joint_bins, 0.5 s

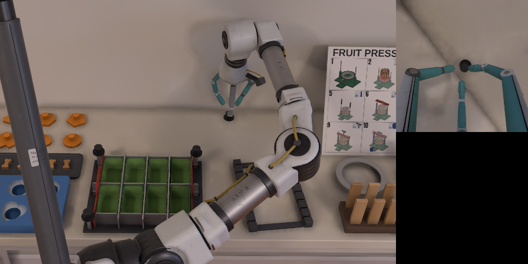R joints 3 110 35 73 -79 91 77, 646 -583 888, 23 -8 -97, -11 99 -11, 34, tips 0 -24 199, 20 11 199, -20 11 199. Torso joints 70. Base. Camera -563 -7 1980, 69 -27 -67, -34 -94 3

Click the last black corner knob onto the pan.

128 121 125 137 122 121 130 50 128 128 128 128 128 128 128 128 128 128 128 128 128
